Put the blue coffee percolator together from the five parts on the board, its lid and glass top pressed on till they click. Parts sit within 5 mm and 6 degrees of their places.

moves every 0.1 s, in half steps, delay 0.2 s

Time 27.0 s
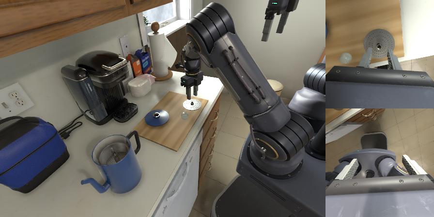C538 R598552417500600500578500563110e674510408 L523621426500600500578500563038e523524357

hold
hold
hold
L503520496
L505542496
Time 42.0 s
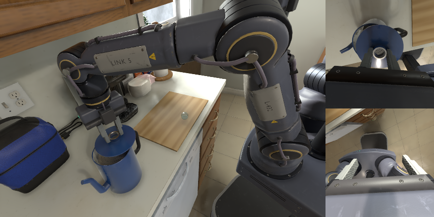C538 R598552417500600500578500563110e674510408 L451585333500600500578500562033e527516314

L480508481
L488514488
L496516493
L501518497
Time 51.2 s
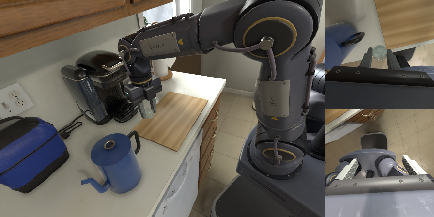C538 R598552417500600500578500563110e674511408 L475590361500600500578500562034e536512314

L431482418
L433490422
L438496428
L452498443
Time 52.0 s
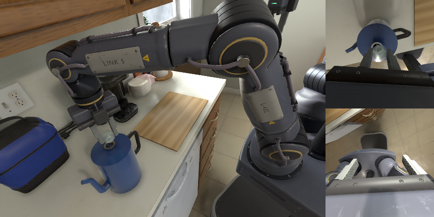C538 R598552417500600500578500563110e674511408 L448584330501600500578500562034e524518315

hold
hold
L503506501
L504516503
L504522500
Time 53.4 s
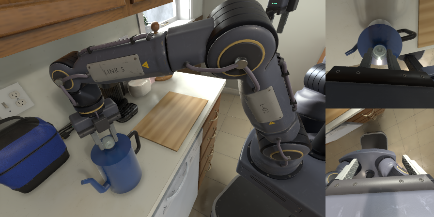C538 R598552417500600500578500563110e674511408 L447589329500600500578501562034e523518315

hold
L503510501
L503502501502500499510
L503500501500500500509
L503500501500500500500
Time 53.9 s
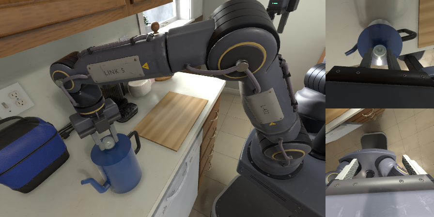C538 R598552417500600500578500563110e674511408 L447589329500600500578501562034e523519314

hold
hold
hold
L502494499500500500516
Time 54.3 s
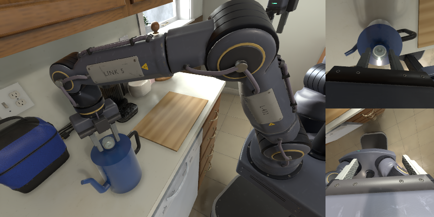C538 R598552417500600500578500563110e674511408 L447589329500600500578500562044e523519314

L502478499
L504456498
L513432489
L523420475
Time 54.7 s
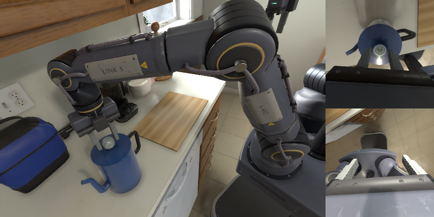C538 R598552417500600500578500563110e674511408 L447586329500600500578500562043e523519314

L540432454
L550456440
L546474444
L534486461
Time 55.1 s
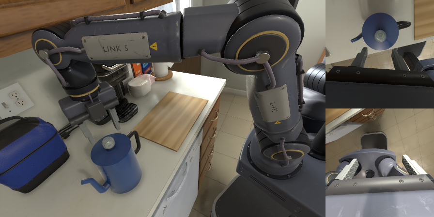C538 R598552417500600500578500563110e674511408 L452573323500600500578500562060e529516312

L520494481
hold
hold
hold
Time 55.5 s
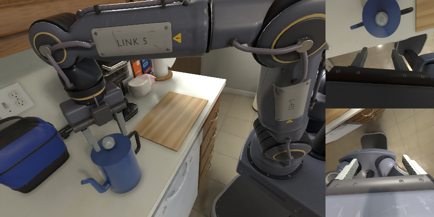C538 R598552417500600500578500563110e674511408 L458570316500600500578500562060e536512310

hold
hold
hold
hold
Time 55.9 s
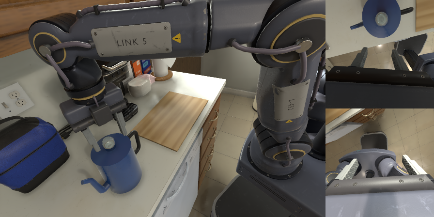C538 R598552417500600500578500563110e674511408 L458570316500600500578500562060e536512310

hold
hold
hold
hold
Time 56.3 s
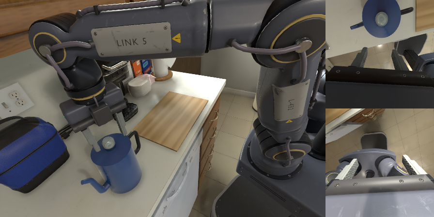C538 R598552417500600500578500563110e674511408 L458570316500600500578500562060e536512310

done
